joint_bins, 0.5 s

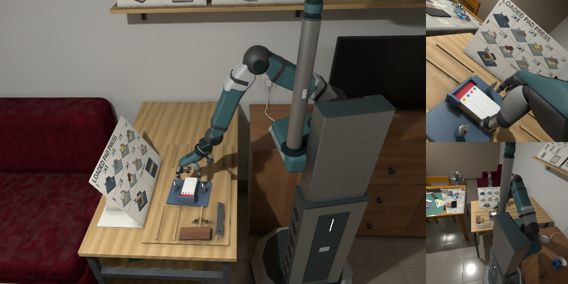R joints -85 50 109 -17 10, 88 564 85, -10 3 -99, 22 98 0, 47, tips 15 5 125, 15 89 125, 6 44 74. Torso joints 756. Base. Camera -939 557 1099, 78 -8 -63, -13 -99 -4

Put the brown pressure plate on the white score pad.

126 95 175 94 198 129 128 128 128 128 128 128 128 128 128 128 128 128 128
